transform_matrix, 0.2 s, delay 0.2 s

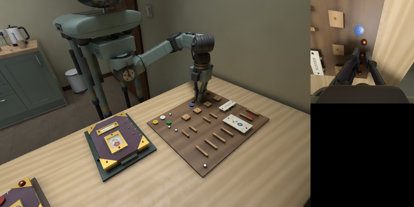R 620 167 889, 0 0 -100, -100 -3 0, 14. Base. Camera 1003 -375 1324, -66 48 -58, 64 76 -10
matrix: 0.032 -0.999 -0.001 0.620 -0.999 -0.032 -0.001 0.167 0.001 0.001 -1.000 0.889; gripper: 0.014
base: 0.000 0.000 0.000

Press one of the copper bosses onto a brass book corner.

matrix: 0.032 -0.999 0.000 0.601 -0.999 -0.032 -0.001 0.121 0.001 0.001 -1.000 0.926; gripper: 0.000
